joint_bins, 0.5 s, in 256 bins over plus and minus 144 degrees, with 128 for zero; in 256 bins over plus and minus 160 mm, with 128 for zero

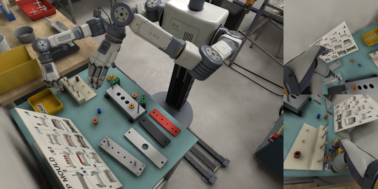R joints 66 44 -46 45 94 -82 -69, 658 -412 901, 0 0 -100, 48 88 0, 47, tips 15 16 124, 24 77 125, 6 78 125, -9 40 66, -21 39 60. L joints 106 1 -71 67 63 -97 60, 621 -69 1194, 0 0 -100, -100 0 0, 96, tips 15 12 123, 21 -106 124, 4 -106 125, -13 -107 122, -28 -104 102. Torso joints 662. Base. Camera 932 324 1709, -50 -34 -79, -61 79 5

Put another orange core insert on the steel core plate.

127 128 127 127 129 129 127 87 128 131 128 128 122 128 128 124 128 128 128 128 128 128 128 128 128 128 128 128 128 128 255 128 128 128 128 128 128 128 128 128 128 128 128 128 128 128 128 128 128 128
